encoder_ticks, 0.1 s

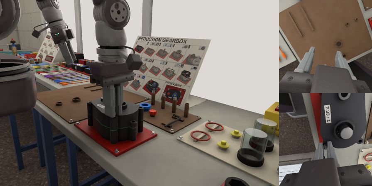R joints 13 2 36 129 -1 12 -106, 279 -238 980, 1 0 -100, 100 7 1, 12. L joints 9 -7 38 118 34 22 -76, 374 192 1047, 25 -17 -95, -59 -80 -1, 57. Torso joints 775. Base. Camera 13 -607 1168, 66 69 -30, 73 -69 3
2190,2068,2463,3519,2039,2184,847,12,2152,1967,2484,3387,2436,2298,1179,57,775,0,0,2048

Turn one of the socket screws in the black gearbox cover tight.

2191,2073,2460,3518,2055,2186,1160,0,2152,1967,2484,3386,2436,2299,1178,57,775,0,0,2048
